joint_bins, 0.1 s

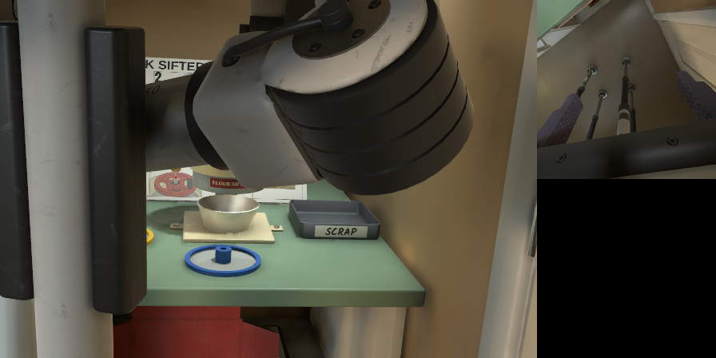R joints 115 100 -51 125 -57 114 -159, 427 -241 1128, 0 0 -100, 0 -100 0, 110. Torso joints 620. Base. Camera -232 -350 1221, 95 20 -25, 22 -97 6

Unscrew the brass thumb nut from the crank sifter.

131 141 121 127 132 114 155 162 128 128 128 128
